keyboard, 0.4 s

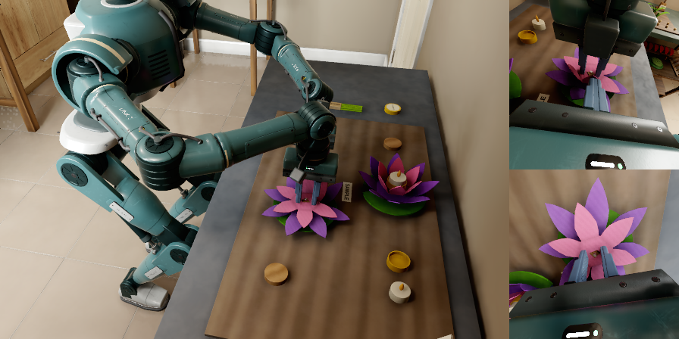R 113 673 693, -1 100 0, -98 -1 20, 24. L 116 647 750, -18 50 -85, -98 0 20, 0. Base. Camera 1472, 0 65 76, 100 1 0

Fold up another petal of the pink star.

R> s1 i7 l1 L> a1 f10 s30
